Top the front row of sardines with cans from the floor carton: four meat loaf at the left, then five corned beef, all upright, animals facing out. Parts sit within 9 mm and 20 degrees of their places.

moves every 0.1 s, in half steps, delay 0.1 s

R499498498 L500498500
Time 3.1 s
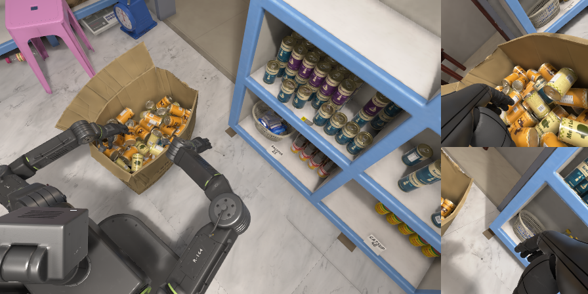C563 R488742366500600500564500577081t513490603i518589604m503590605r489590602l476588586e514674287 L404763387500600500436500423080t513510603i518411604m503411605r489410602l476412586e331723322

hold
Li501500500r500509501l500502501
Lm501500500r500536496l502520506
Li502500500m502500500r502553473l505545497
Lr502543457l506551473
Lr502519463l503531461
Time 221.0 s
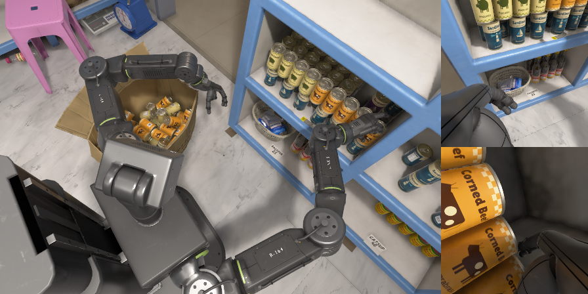C563 R634677360587550501545421542081t512489603i520589604m506590606r492534555l482533550e568661276 L507705394518582446430472434069t512501604i519420606m505420605r492467555l482467550e407676401

hold
R504498502
Rt500501501
hold
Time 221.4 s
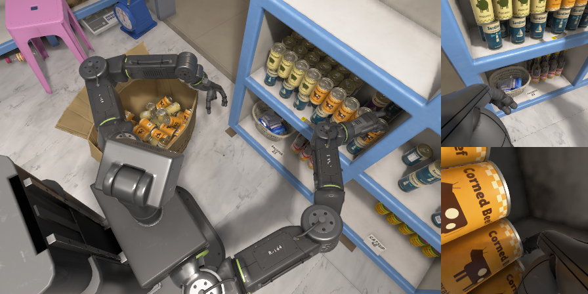C563 R635676361587550501545421542081t512488603i520589604m506590606r492534555l482533550e568661277 L507705394518582446430472434069t512501604i519420606m505420605r492467555l482467550e407676401

hold
hold
Rt501502501
hold
R500498496
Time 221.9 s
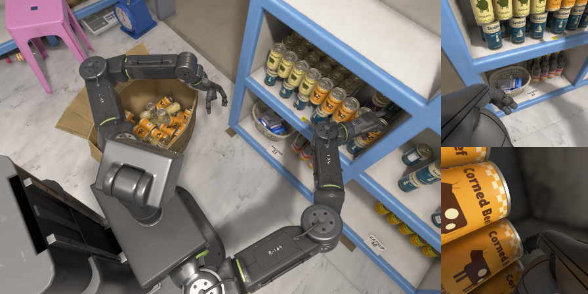C563 R635676361587550501545421542081t513490603i520589604m506590606r492534555l482533550e568661277 L507705394518582446430472434069t512501604i519420606m505420605r492467555l482467550e407676401

hold
hold
Rt500499500
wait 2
R473494472500498500500e512484466
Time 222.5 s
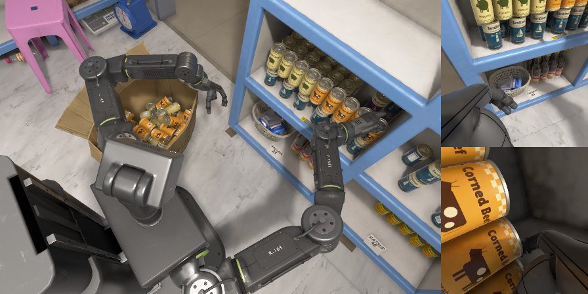C563 R635676361587550501545421542081t513490603i520589604m506590606r492534555l482533550e568661277 L507705394518582446430472434069t512501604i519420606m505420605r492467555l482467550e407676401

R442488447500492500500e523468428
R408480423500476500500e530454381
R387476413500460500500
R373474410500444500500
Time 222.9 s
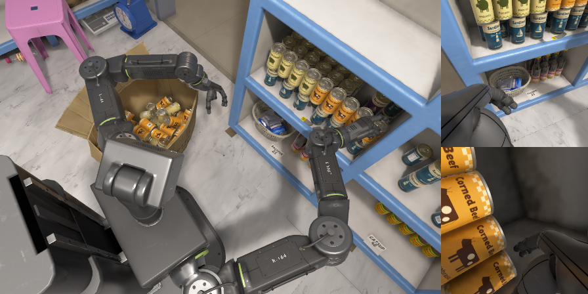C563 R625674353587549508541421546081t513490603i520589604m506590606r492534555l482533550e572655260 L507705394518582445430472434069t512501604i519420606m505420605r492467555l482467550e407676401

R367472412500434500500e507482322
R363472412499428503500e492494320
R362472410499428503500e478504324
R368474413499432503500e466514336
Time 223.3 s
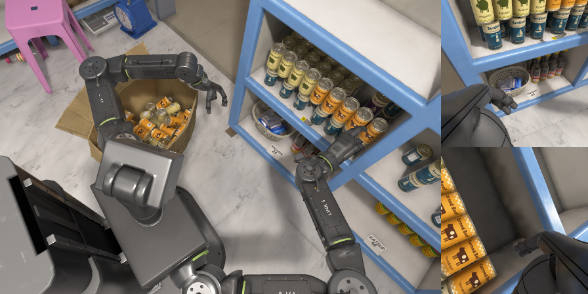C563 R602670339578550539521421558081t513490603i520589604m506590606r492534555l482533550e572653230 L507705394518582445430472434069t512501604i519420606m505420605r492467555l482467550e407676401

R382476424500440500500
R420486449500460500500
R458492472
hold
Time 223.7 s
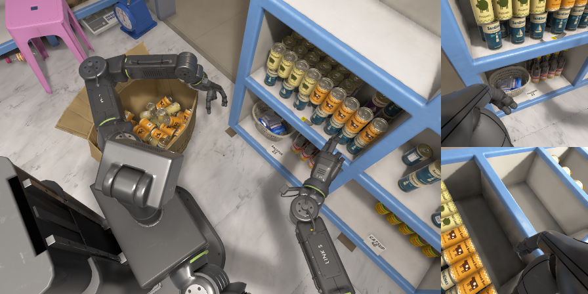C563 R584666328562550561503421562081t513490603i520589604m506590606r492534555l482533550e567656212 L507705394518582446430472434069t512501604i519420606m505420605r492467555l482467550e407676401

hold
hold
hold
hold
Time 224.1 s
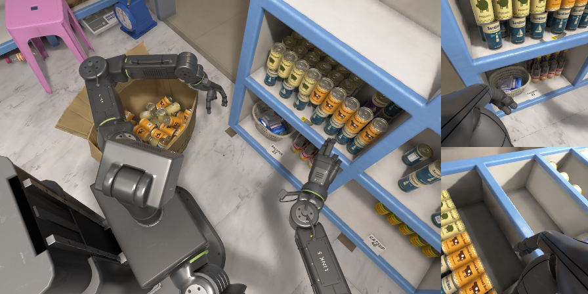C563 R583666328561550562502421562081t513490603i520589604m506590606r492534555l482533550e567656211 L507705394518582446430472434069t512501604i519420606m505420605r492467555l482467550e408676401

hold
hold
hold
hold
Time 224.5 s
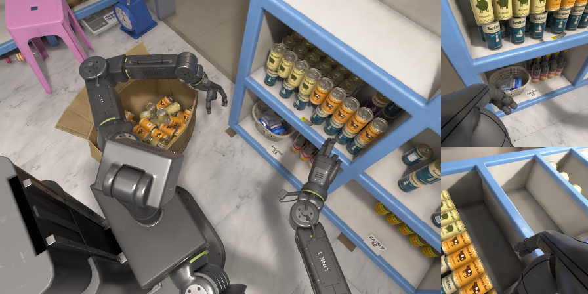C563 R583666328561550562502421562081t513490603i520589604m506590606r492534555l482533550e567656211 L507705394518582446430472434069t512501604i519420606m505420605r492467555l482467550e408676401

hold
hold
hold
hold
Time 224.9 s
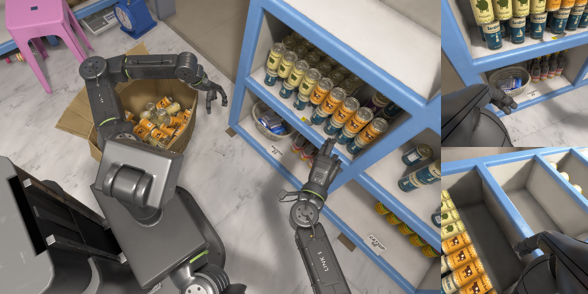C563 R583666328561550562502421562081t513490603i520589604m506590606r492534555l482533550e567656211 L507705394518582446430472434069t512501604i519420606m505420605r492467555l482467550e407676401

done
